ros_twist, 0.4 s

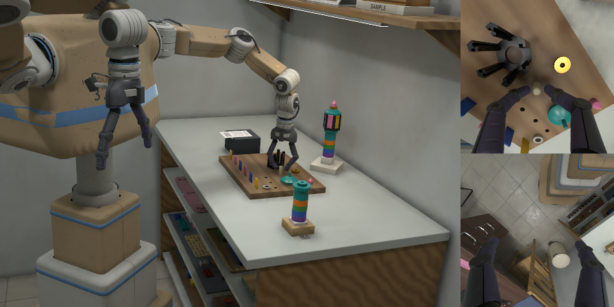R 313 -264 354, 0 0 -100, 0 100 0, 126, tips 0 -74 146, 0 74 147. L 330 595 49, 0 0 -100, 100 9 0, 22, tips 0 20 146, 0 -19 147. Base. Camera 907 -1039 701, -41 85 -34, 89 44 5

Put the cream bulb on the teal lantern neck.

right_twist: {linear: {x: 0.000, y: 0.000, z: 0.000}, angular: {x: 0.00, y: 0.00, z: 0.00}}
right_gripper: {position: 0.126}
right_thumb: {thumb_x: 0.000, thumb_y: 0.000, thumb_z: 0.000}
right_index: {index_x: 0.000, index_y: 0.000, index_z: 0.000}
left_twist: {linear: {x: 0.000, y: -0.002, z: -0.002}, angular: {x: 0.00, y: 0.00, z: 0.00}}
left_gripper: {position: 0.020}
left_thumb: {thumb_x: 0.000, thumb_y: -0.005, thumb_z: 0.001}
left_index: {index_x: 0.000, index_y: 0.006, index_z: 0.001}
cmd_vel: {linear: {x: 0.000, y: 0.000}, angular: {z: 0.000}}
